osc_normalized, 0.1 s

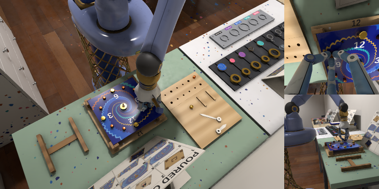R 454 -86 59, 1 0 -100, -62 -78 -1, 7, tips 0 -11 146, 10 6 146, -11 6 145. Base. Camera 721 -294 715, -41 29 -86, 55 83 1

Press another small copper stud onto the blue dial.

[0.002, -0.002, -0.021, 0.000, 0.000, 0.000, 0.88, 0.000, 0.050, -0.041, -0.057, -0.034, -0.063, 0.059, -0.032, -0.063, 0.000, 0.000, 0.000]
